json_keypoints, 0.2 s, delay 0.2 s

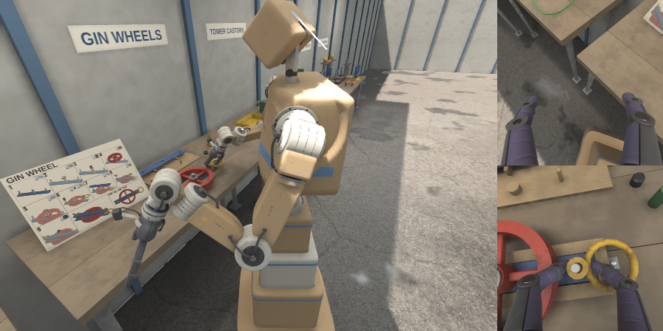R 383 -313 36, 44 -26 -86, -64 -77 -9, 29, tips 0 -23 146, 0 23 147. L 462 375 163, 51 19 -84, 34 -94 0, 126, tips 0 75 146, 0 -74 147. Base. Camera 120 779 678, 5 -86 -51, -100 -3 -4
{"right": {"points": [329.9, -280.8, 139.1, 398.6, -293.9, 38.6, 367.6, -331.2, 34.1], "thumb": [0.0, -22.8, 145.6], "index": [0.0, 22.6, 146.6]}, "left": {"points": [400.9, 351.9, 264.1, 486.8, 305.9, 163.0, 437.1, 443.2, 163.6], "thumb": [0.0, 74.6, 146.0], "index": [0.0, -74.0, 146.6]}, "base": [0.0, 0.0, 0.000]}

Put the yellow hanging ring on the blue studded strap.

{"right": {"points": [329.4, -281.7, 140.1, 400.1, -292.4, 39.7, 364.7, -335.0, 34.8], "thumb": [0.0, -25.8, 144.6], "index": [0.0, 26.6, 146.6]}, "left": {"points": [400.8, 352.0, 264.1, 486.8, 306.0, 163.0, 437.0, 443.4, 163.7], "index": [0.0, -74.1, 146.5]}, "base": [-0.2, 0.0, 0.000]}
